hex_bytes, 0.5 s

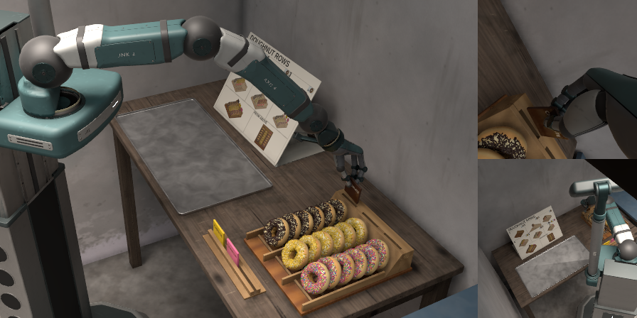R 312 995 1326, 16 94 -31, 84 4 55, 0, tips 16 39 124, 21 55 125, 4 53 125. Base. Camera 1903, 1 57 82, 100 -1 0

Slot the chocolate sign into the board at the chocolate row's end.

7FE7D48028027F7805FFF800800800800800800800800800800800800
